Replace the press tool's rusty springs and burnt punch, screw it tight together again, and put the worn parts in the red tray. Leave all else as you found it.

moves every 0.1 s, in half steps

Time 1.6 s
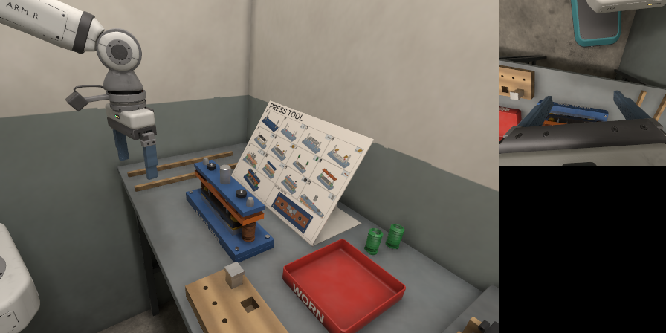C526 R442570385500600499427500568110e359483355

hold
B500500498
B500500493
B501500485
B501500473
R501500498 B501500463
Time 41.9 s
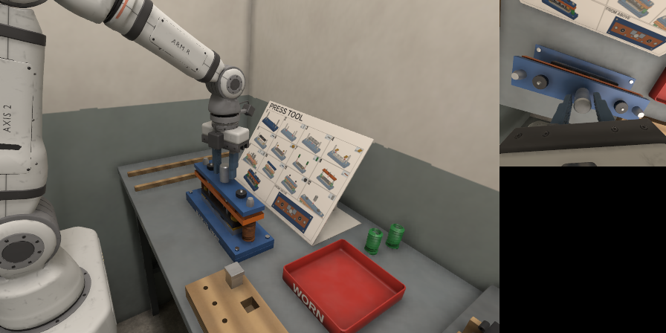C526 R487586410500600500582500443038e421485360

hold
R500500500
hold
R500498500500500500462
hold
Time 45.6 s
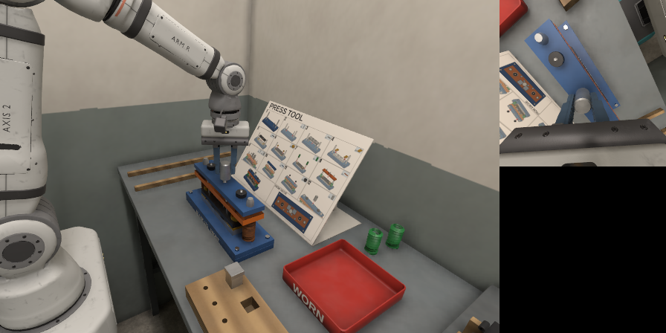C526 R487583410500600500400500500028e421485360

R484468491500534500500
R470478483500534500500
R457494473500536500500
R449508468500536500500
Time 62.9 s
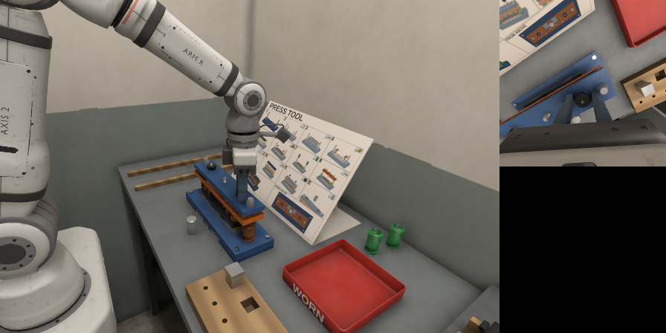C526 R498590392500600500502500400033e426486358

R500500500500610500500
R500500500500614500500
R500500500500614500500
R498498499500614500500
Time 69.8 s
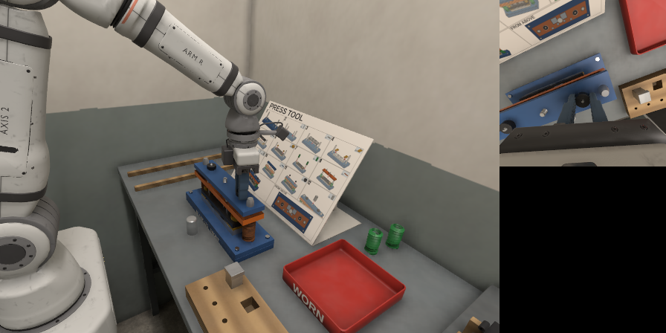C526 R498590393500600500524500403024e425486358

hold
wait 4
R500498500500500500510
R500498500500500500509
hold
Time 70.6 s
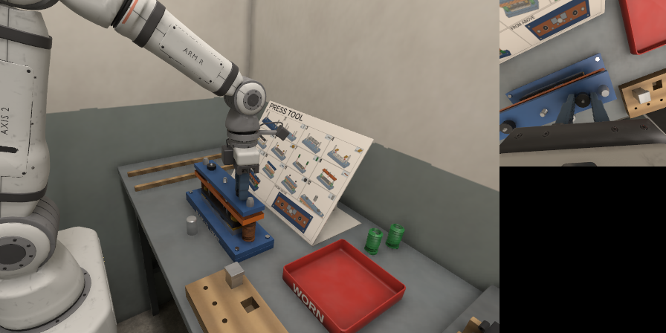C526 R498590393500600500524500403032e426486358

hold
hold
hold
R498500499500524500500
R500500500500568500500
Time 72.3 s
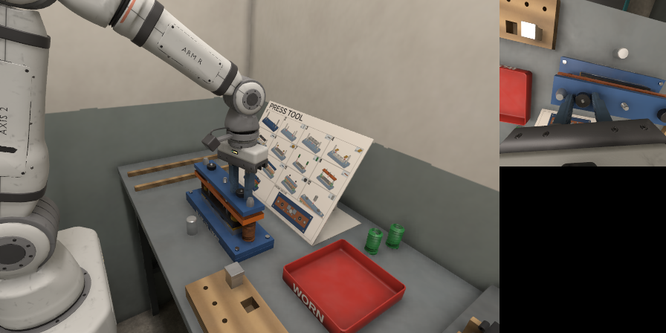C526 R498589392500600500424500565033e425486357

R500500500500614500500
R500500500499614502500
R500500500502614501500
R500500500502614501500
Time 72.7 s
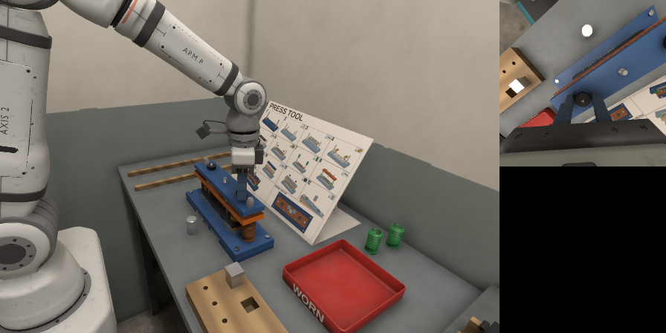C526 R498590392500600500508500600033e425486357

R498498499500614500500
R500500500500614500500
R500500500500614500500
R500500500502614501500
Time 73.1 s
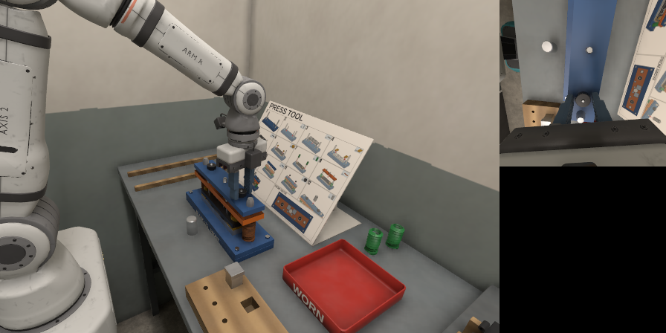C526 R498590392500600500580500561033e425486357

R500500500502614501500
R500500500500614500500
R500500500500614500500
R500498500500614500500
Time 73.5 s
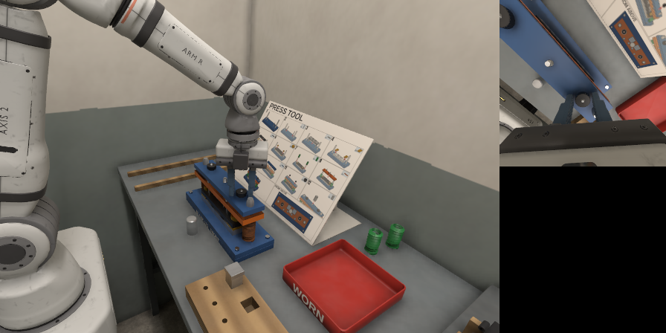C526 R498590392500600500598500481033e425486357

R500498500500614500500
R500500500500614500500
R500500500500590500500
R500500500500544500500
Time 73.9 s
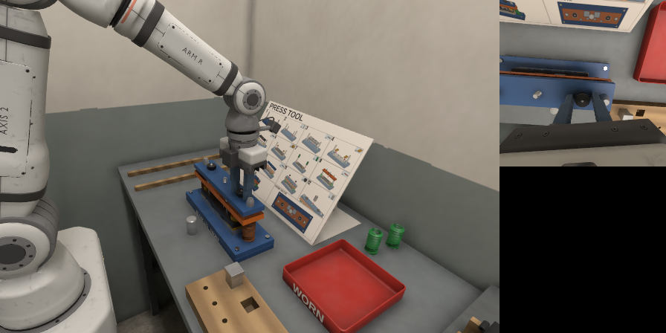C526 R498589392500600500563500422033e425486357

hold
R500500500500500500500
hold
hold
R500500500500500500467
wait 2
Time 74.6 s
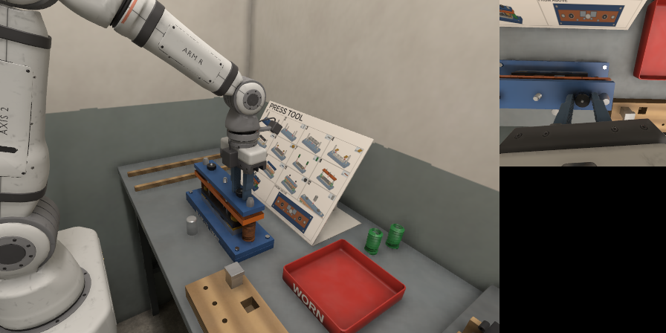C526 R498590392500600500562500421027e425486358

hold
hold
hold
R500498500500492500500
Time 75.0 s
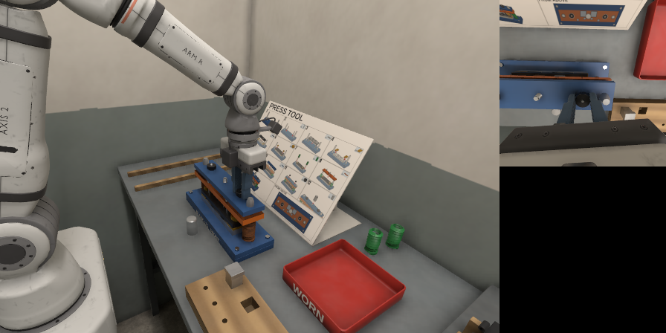C526 R498590393500600500562500422025e425486358

R500498500500454500500
R500498500500412500500
R500498500500390500500
R500498500500386500500
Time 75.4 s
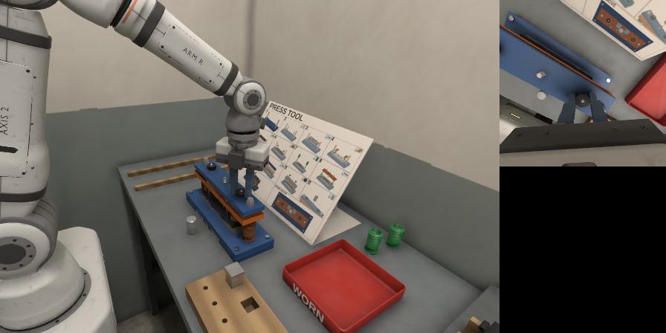C526 R498590393500600500596500474025e425486358

R500498500500386500500
R500498500500386500500
R500498500501386498500
R500498500501386498500
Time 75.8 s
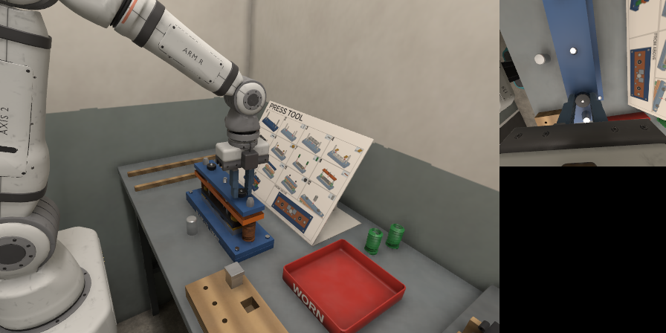C526 R498590393500600500584500554025e425486357

R500498500500386500500
R500498500498386499500
R498498499500386497500
R498498499501386498500
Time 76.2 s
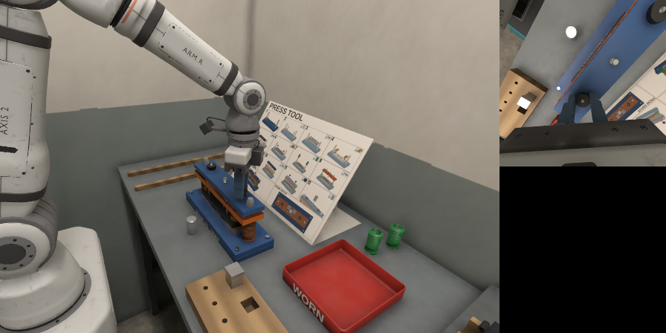C526 R498590393500600500516500599025e425486357

R500498500500386500500
R500498500500386500500
R498498499500386500500
R498498499500386500500
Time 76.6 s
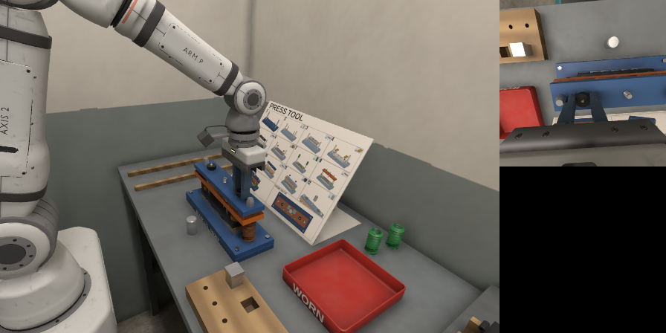C526 R498589393500600500438500578024e425486358

R498498499500386500500
R500498500500386500500
R500498500501384498500
R500498500501384498500
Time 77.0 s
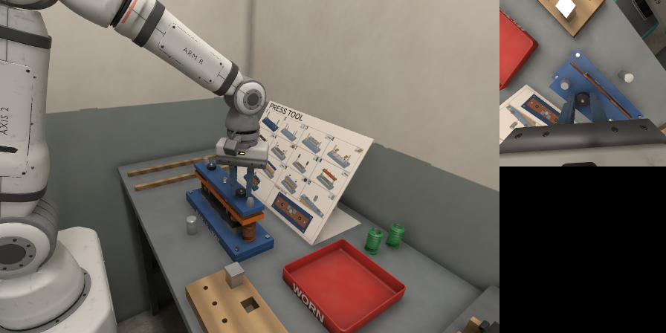C526 R498589393500600500400500505024e425486358

R500498500500386500500
R500498500498386499500
R500498500500386497500
R500498500501386498500
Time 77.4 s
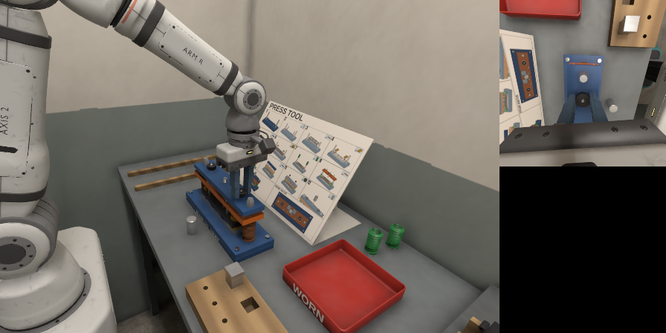C526 R498589393500600500429500430024e425486358

R500498500501386498500
R500498500501386498500
R500498500501386498500
R500498500501394498500
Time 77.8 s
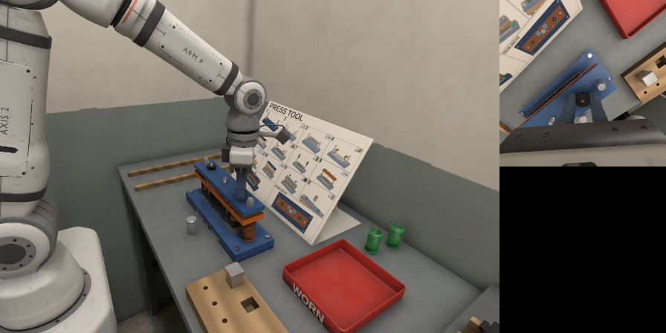C526 R498589393500600500494500400024e425486358

R500498500501432498500
R500498500501474498500
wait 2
R500498500500500500510
R500498500500500500509
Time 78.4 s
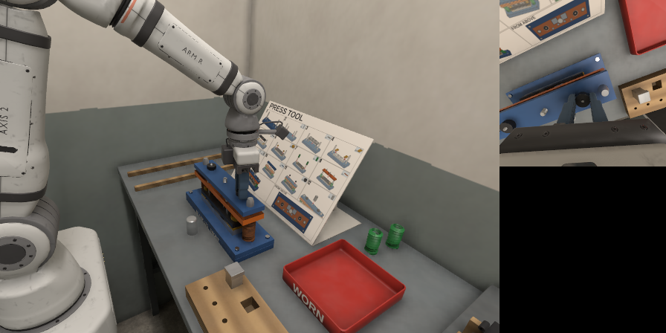C526 R498589393500600500524500403024e425486357

hold
hold
R500500500500508500500
R500500500500546500500
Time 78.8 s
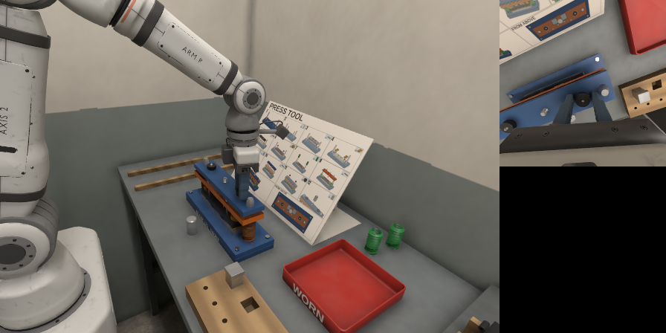C526 R498589393500600500522500403033e425486357

R498500499500588500500
R498500499502610501500
R500500500502614501500
R501500498500614500500
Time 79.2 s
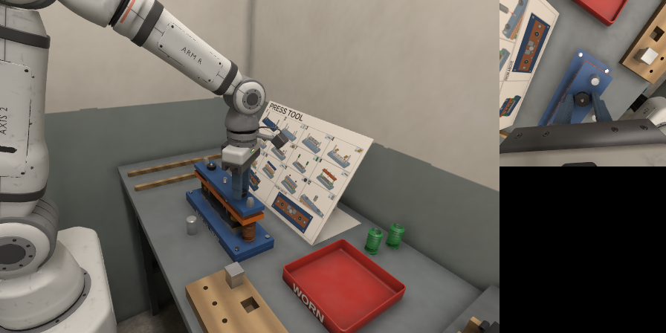C526 R498589393500600500452500412033e425486357

R500500500500614500500
R500500500500614500500
R500500500500614500500
R500500500500614503500
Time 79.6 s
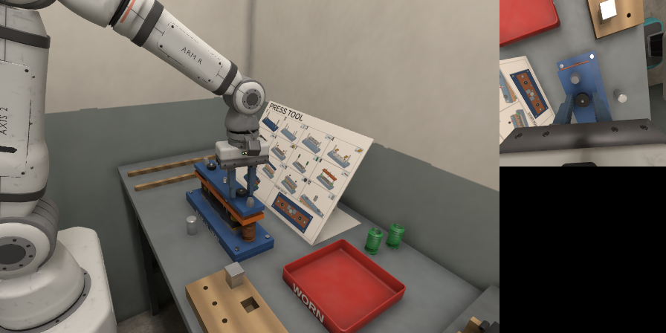C526 R498589392501600500403500477033e425486357

R500500500502614501500
R500500500500614500500
R500498500500614500500
R500498500502614501500
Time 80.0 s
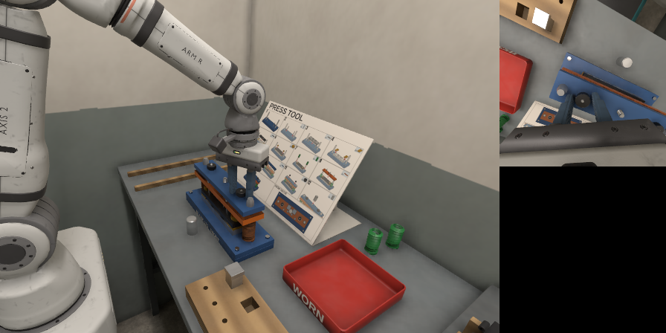C526 R498589393500600500418500557033e425486357

R500500500502614501500
R500500500499614502500
R500500500499614502500
R500500500500614500500
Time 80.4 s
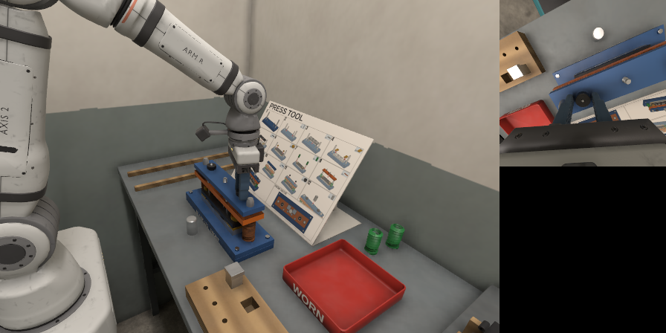C526 R498589393500600499487501599033e425486358

R498500499502614501500
R498498499502614501500
R500500500500614500500
R500500500500614500500
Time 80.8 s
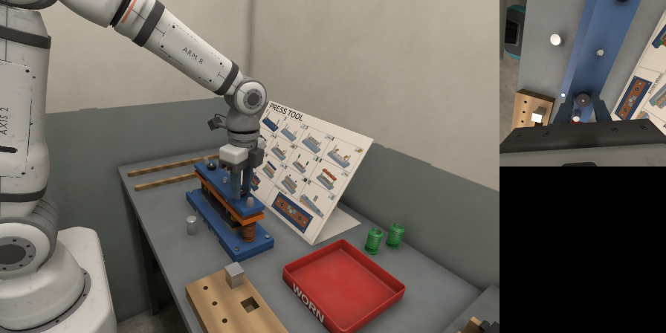C526 R498589392500600500565500576033e425486357

R500500500500614500500
R500498500500614500500
R500500500500614500500
R500500500500614500500
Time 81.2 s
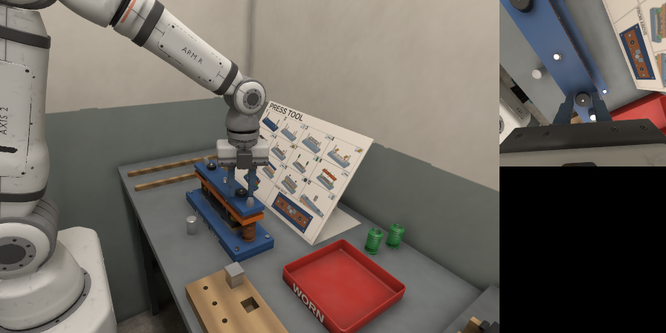C526 R498589392500600500600500503033e425486357

R500500500500614500500
R500500500500614500500
R500500500502606501500
R500500500502568501500
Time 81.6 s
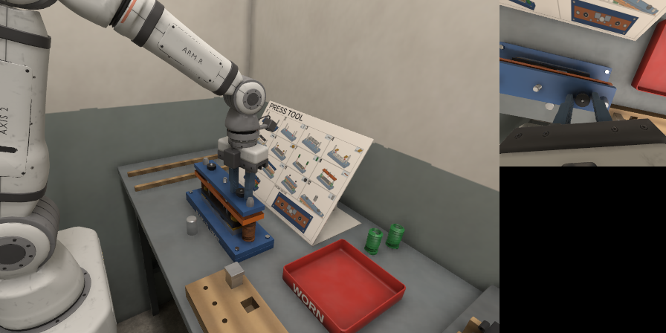C526 R498589392500600500570500429033e425486357

R500498500500526500500
hold
hold
R500500500500500500467
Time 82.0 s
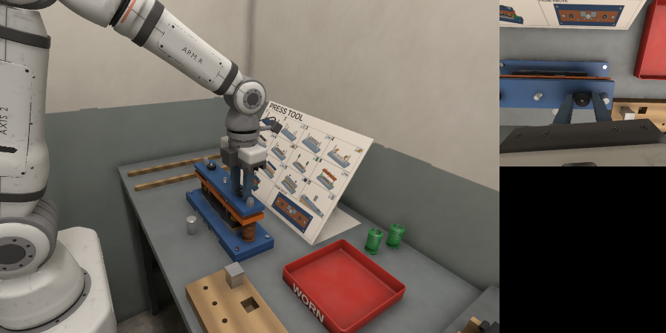C526 R498589392500600500561500421033e425486357

hold
hold
hold
hold
hold
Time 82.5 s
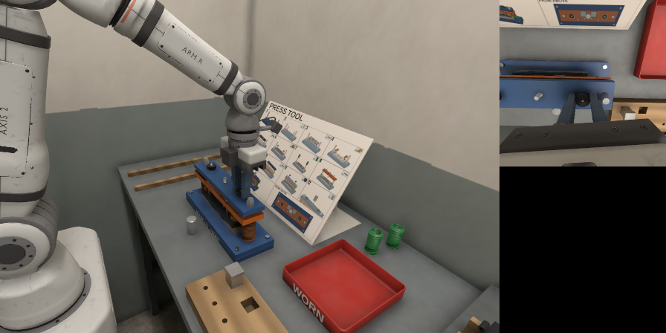C526 R498589393500600500561500421025e425486357

R500500500500492500500
R500500500500454500500
R500500500500412500500
R500498500501392498500
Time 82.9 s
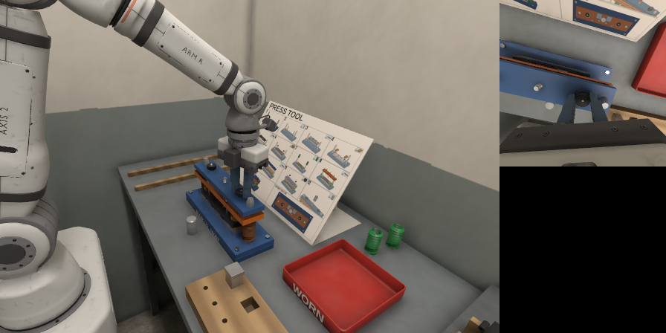C526 R498589393500600500583500445025e425486357

R500498500501388498500
R500498500498388499500
R500498500498388499500
R500498500501388498500
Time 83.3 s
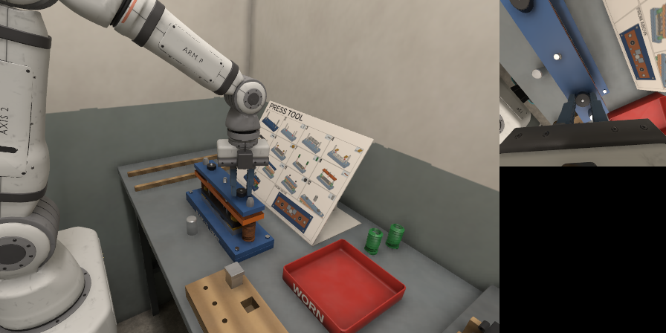C526 R498589393499600500597501523025e425486357

R500498500501388498500
R500496500501386498500
R500496500500386497500
R500496500500388497500
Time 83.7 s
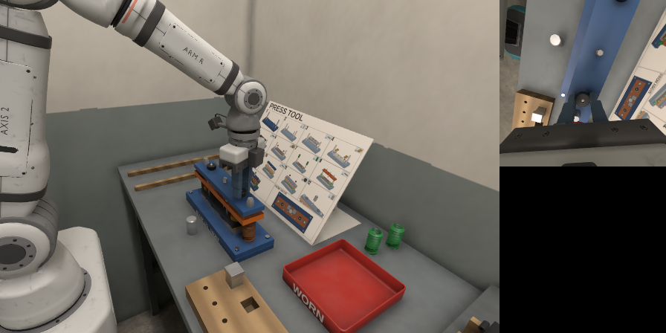C526 R498589393499600500548500588025e425486357

R498496499501388498500
R498496499500388500500
R498496499500388500500
R498494499500388500500
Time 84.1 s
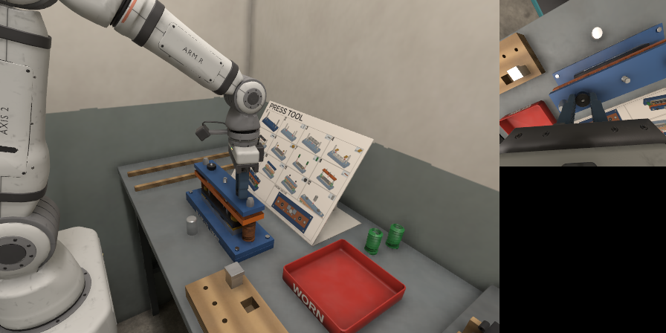C526 R498589393500600500469500595025e425486357

R498494499500388500500
R498494499500386500500
R498494499500386500500
R500494497501388498500
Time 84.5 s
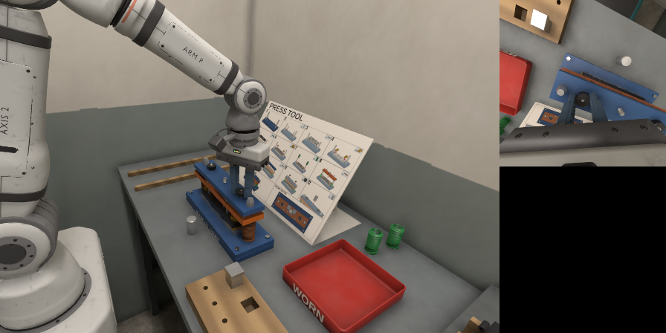C526 R498589393500600500409500541025e425486357

R500494497501396498500
R498496499500434500500
R500500500497474500500
hold
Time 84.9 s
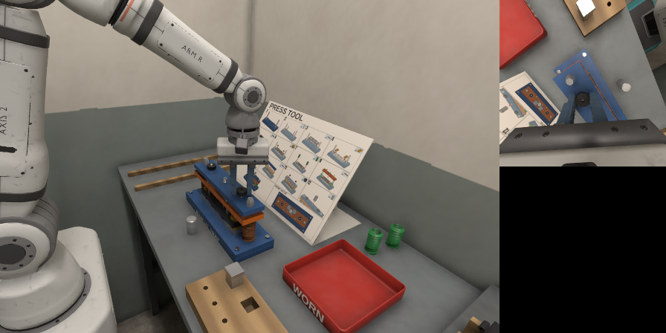C526 R498588393500600500400500492025e425485357

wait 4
R498500499
hold
hold
R500486500500514500500
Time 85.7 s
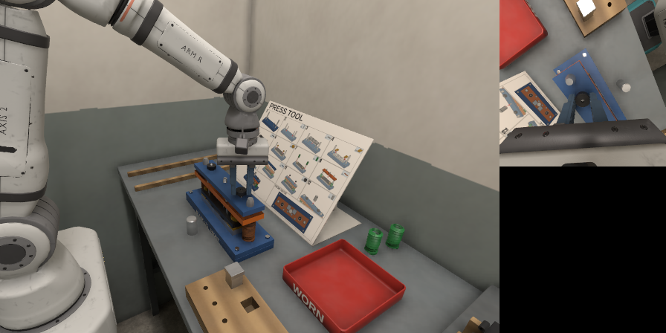C526 R498588393500600500400500492025e425485357

R498470499500530500500
R492464494500536500500
R481468489500536500500
R465484479500534500500
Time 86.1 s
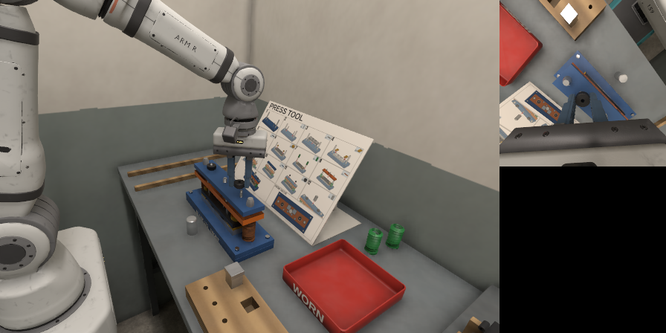C526 R496582391500600500401500516025e420484355

R450504470500534500500
R445520467502534501500
R447532468502536501500
R455546474499536502500
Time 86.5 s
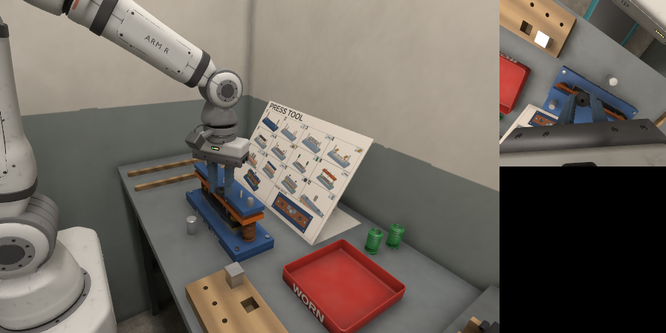C526 R485586385500600500409500541025e411483350

R463556480499534502500
R473564485500534500500
R481568489500536500500
R486570492500536500500
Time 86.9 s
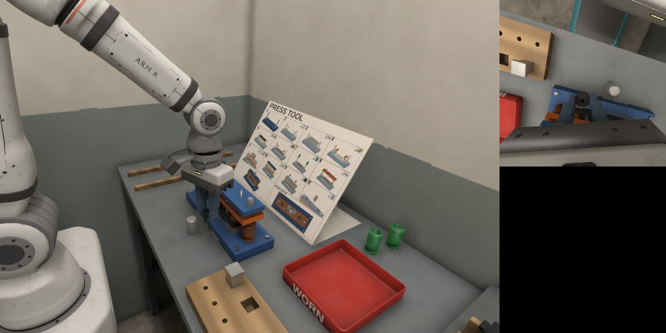C526 R479599381500600500422500563025e413483351

R489570494500534500500
R494568495500534500500
R497566498500534500500
R498556499500526500500
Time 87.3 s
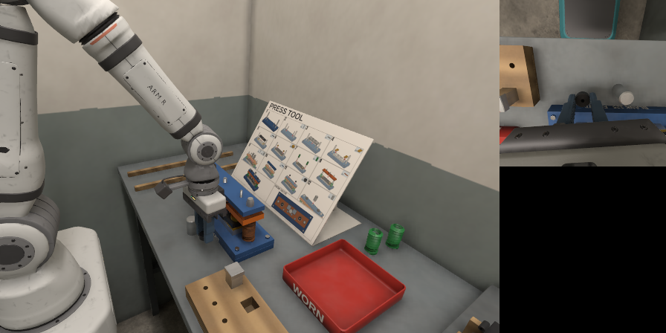C526 R477614380500600500441500581025e423485356

R498544499500518500500
R498532499
R500522500
R500510500
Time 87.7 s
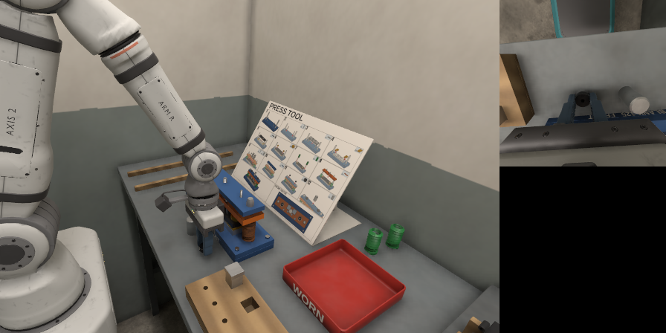C526 R477622380499600500448500585025e429487359

R500502500
hold
R500502500500500500500
R500504500500500500510
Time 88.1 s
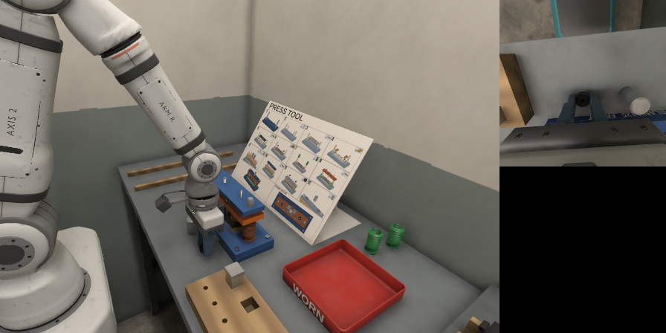C526 R477622380500600500448500585025e430487359

R500504500500500500508
hold
R500498500
hold
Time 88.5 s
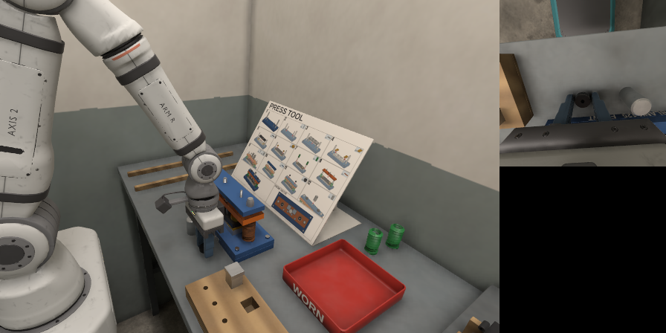C526 R477622380500600500448500585033e430487359

hold
hold
R500480500500516500500
R500458500500532500500
R500430503501538498500
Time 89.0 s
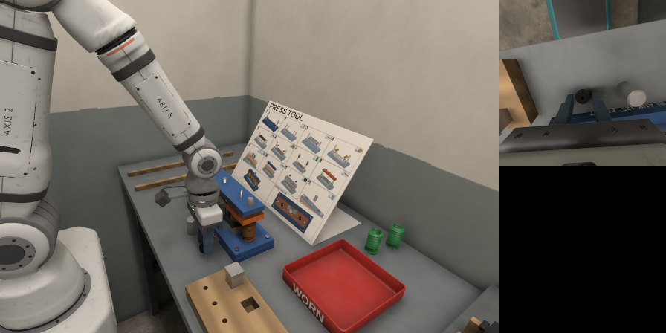C526 R477618380500600500458500591033e426486357

R500410507500538500500
R498396516500538500500
R498394526500536500500
R499400542500536500500
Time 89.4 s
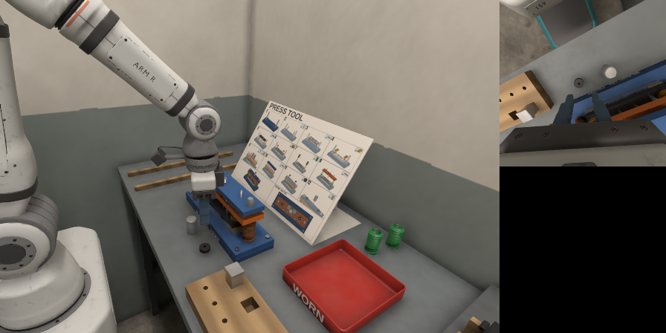C526 R477597384500600500484500599033e411483350

R500408557500538503500
R500426577500538503500
R499444592502538501500
R498466603500538500500
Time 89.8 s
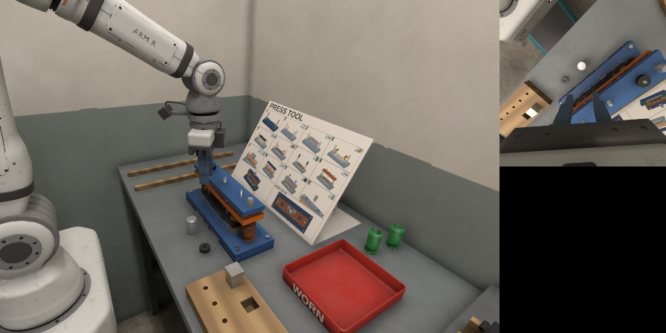C526 R477581399500600500512500599033e409483350

R498480608500538500500
R496496609502536501500
R497508602502536501500
R499524576502536501500
